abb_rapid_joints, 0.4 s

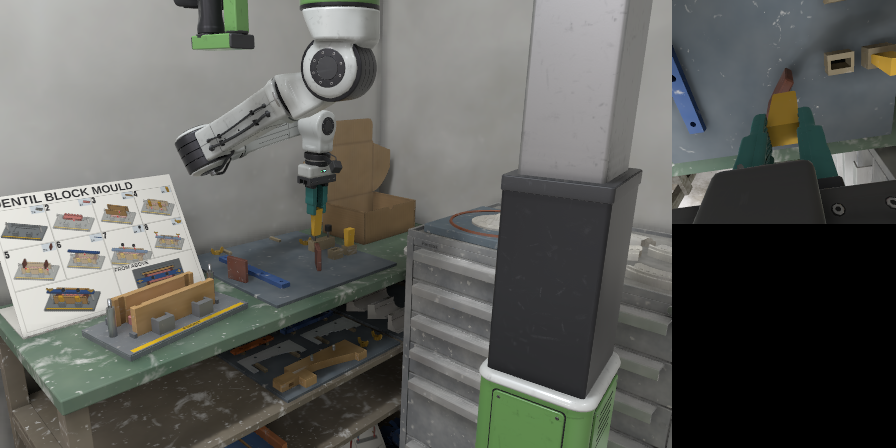R joints -17 63 91 113 -62 -99 -86, 618 -266 169, 5 -1 -100, -11 -99 1, 25. Torso joints 575. Base. Camera -297 795 515, 60 -75 -27, -78 -62 0
MoveAbsJ [-17.2,62.9,90.6,112.6,-61.7,-98.9,-86.3], vmax, fine, tool0;
g_MoveTo 24.7;
Set_torso [575.3];
Set_base [0.0,0.0,0.0];

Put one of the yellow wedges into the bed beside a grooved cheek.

MoveAbsJ [-39.5,65.5,97.9,126.7,-62.4,-98.2,-82.8], vmax, fine, tool0;
g_MoveTo 0.1;
Set_base [-0.1,0.0,0.0];
